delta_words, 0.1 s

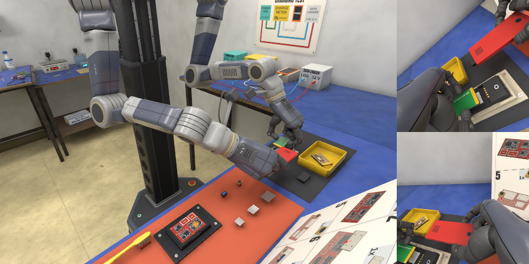R 179 366 456, 56 65 50, 67 0 -75, 25, tips 15 22 124, 15 77 125, 6 45 63, -10 43 56, -22 42 51. L 251 403 591, -2 100 3, -70 -3 72, 18, tips 17 -23 107, 17 -68 108, 6 -45 63, -10 -42 56, -22 -42 51. Base. Camera 1248, -2 51 86, 100 3 0

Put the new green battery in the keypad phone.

R right 0 close 15t501513497i501487498m500500500r500500500l501499501 L left 10 down 5 near 7 tipaway 2 cw 2 tipleft 1 close 15t499496498i501507497m500501500r500500500l501501501 B500500500
